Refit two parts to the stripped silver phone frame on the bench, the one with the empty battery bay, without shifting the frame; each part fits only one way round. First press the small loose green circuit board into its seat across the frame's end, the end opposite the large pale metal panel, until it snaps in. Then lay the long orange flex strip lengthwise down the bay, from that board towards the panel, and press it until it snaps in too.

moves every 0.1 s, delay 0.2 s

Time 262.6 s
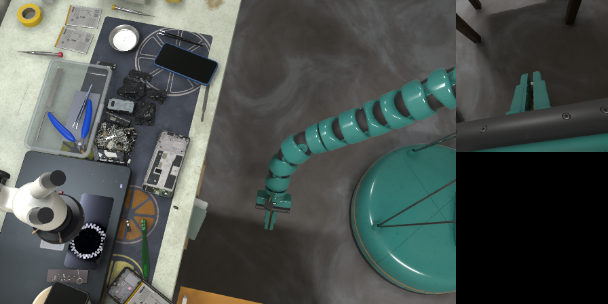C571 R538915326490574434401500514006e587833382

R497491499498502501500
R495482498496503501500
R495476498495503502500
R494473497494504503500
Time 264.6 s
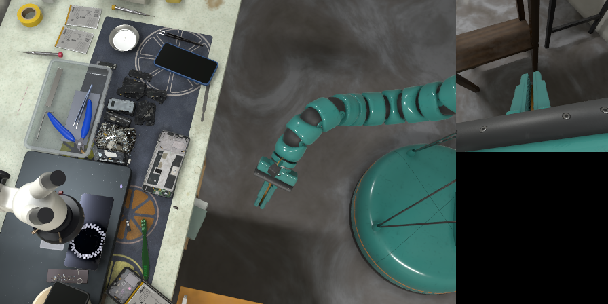C571 R524837328458560432410485541006e596821394

R492448505502502503500
R492447504501502503500e481469502
R492449505501502503500
R492449505502501503500
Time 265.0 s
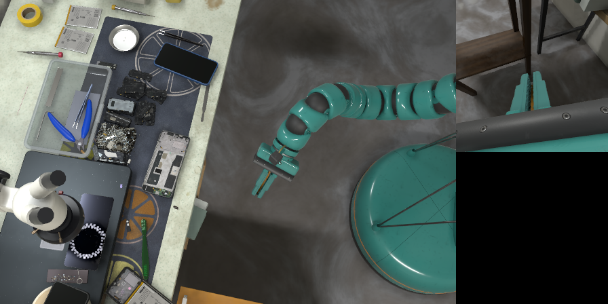C571 R521816331454560435412480544006e589809395

R491448505502501504500
R490450504502501504500
R486449503502502505500
R482453502503502505500
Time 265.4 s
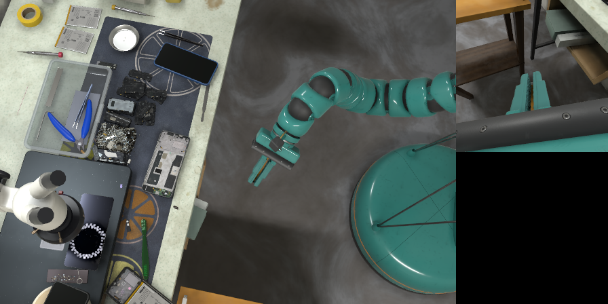C571 R517795333449559437414474545006e582796395

R474457499505500506500
R467462496506499507500
R462468493507498507500
R458475492507497507500
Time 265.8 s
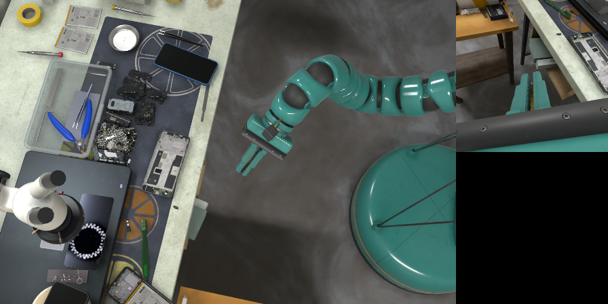C571 R506777333445559441417465543006e573780390

R455486492508497507500
R455495492508498508500
R456503491508499508500
R459508492508499507500e491480472
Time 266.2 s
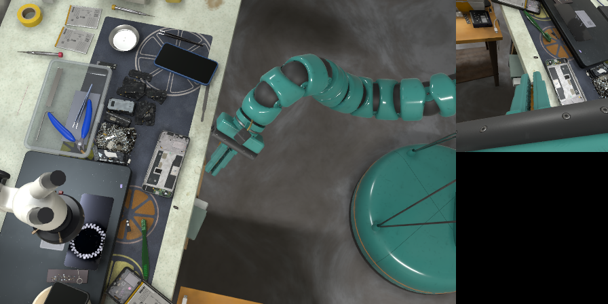C571 R487770330442560444418453534006e565767379

R463510492506499506500e490481476
R468512494504499505500
R473513496503498505500
R478515496
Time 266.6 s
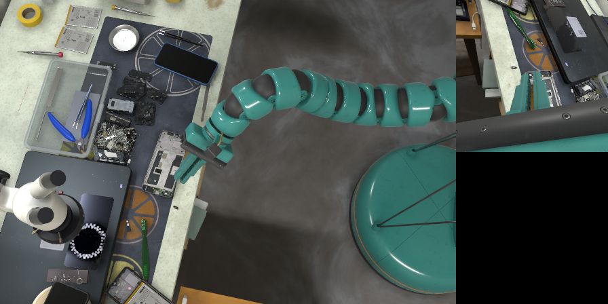C571 R471774326440560447421445528006e560757370

R483514497501499503500
R489515498
R494510500
hold
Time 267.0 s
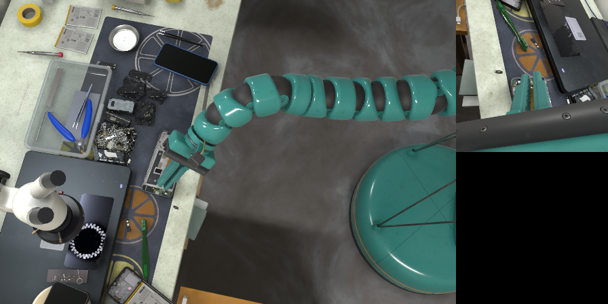C571 R463780325440559446422442524006e556753369

hold
hold
hold
R500503499
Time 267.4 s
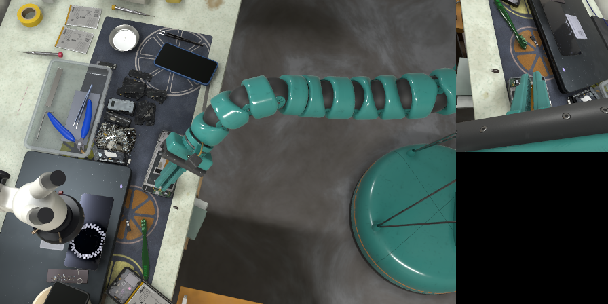C571 R463781324439558446422442525006e556753369

R498505498500500501500
R498506499
R498505500
R499504500
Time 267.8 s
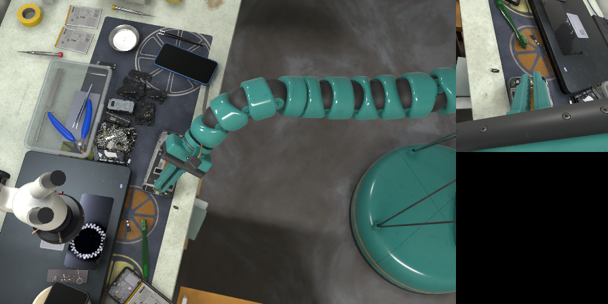C571 R462784324439558446423441525006e556753369

R499503499
R500504499
hold
R502502499
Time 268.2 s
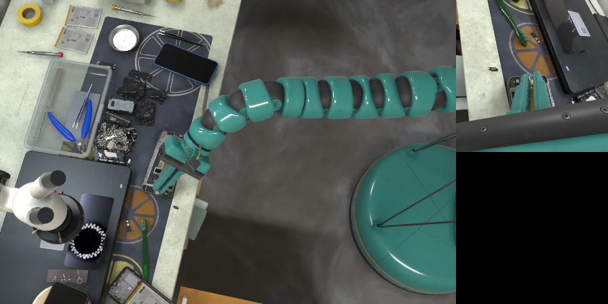C571 R461785324438558447423441525006e555753369

hold
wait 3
R501499499
R502499498
hold
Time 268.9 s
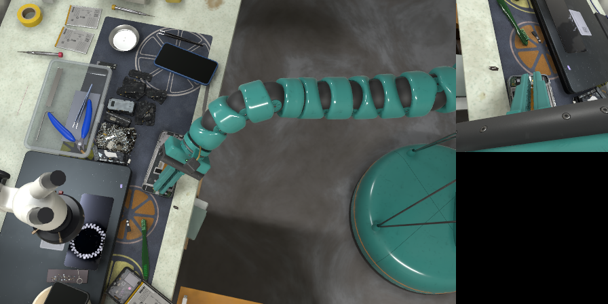C571 R461786324439558447423441525006e555754369

R501499499
R500498500500500500500
hold
hold
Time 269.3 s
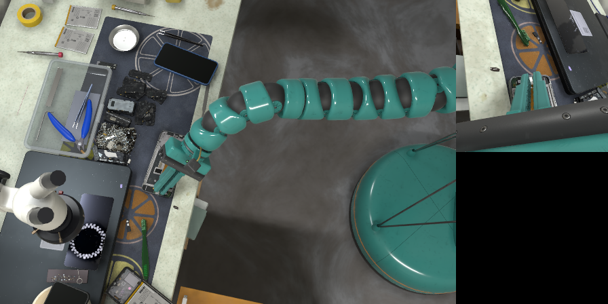C571 R461786323439558446423441525006e556754369

hold
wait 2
R502499499
hold
hold
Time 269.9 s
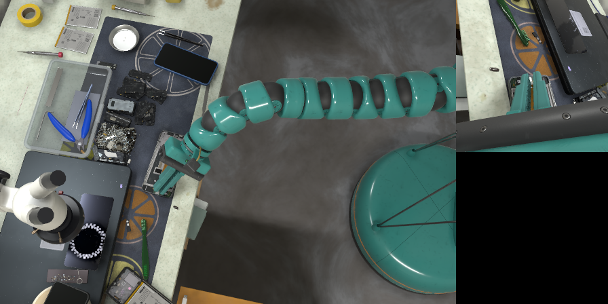C571 R461786323439558446423441525006e556754369

hold
R501499500500500500506
hold
hold
hold
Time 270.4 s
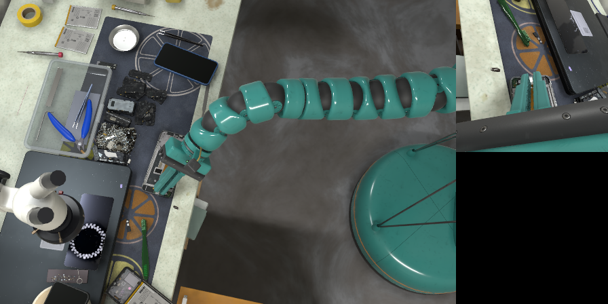C571 R462786323439558446423442525006e556754369

hold
hold
R501497500
R501494500500501500500
R501492503497504497500
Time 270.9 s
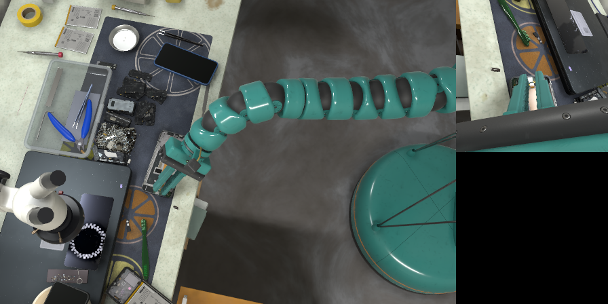C571 R462786323439558446423442525012e556754369

R502491506494508494500
R502494509492511492500
R503499508492512491500
R503501509491512491500
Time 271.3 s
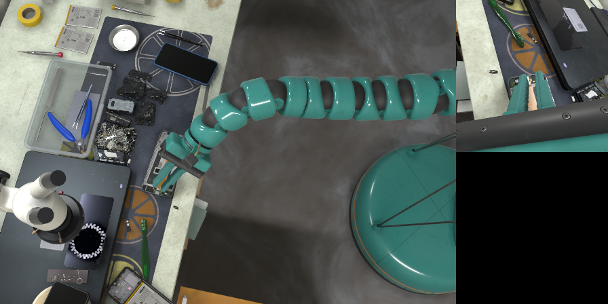C571 R462783325438559448422450536012e557752368

R503501509491512491500
R503501509491513491500e504491498
R503500509492513491500e502495498
R503499509492513491500e502499501
